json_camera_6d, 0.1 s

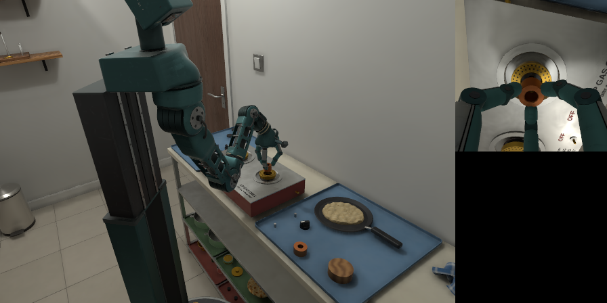R 166 51 1282, 7 88 46, -98 15 -14, 29, tips 0 -23 152, 20 12 151, -19 11 152. Base. Camera 789, -7 -89 -46
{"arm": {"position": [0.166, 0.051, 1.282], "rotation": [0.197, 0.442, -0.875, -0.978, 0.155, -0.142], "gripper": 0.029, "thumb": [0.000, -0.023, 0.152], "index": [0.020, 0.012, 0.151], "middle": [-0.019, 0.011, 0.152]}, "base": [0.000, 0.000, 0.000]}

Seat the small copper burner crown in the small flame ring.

{"arm": {"position": [0.166, 0.055, 1.283], "rotation": [0.197, 0.442, -0.875, -0.978, 0.155, -0.142], "gripper": 0.014, "thumb": [0.000, -0.012, 0.147], "index": [0.006, 0.004, 0.145], "middle": [-0.004, 0.004, 0.145]}, "base": [0.000, 0.000, 0.000]}
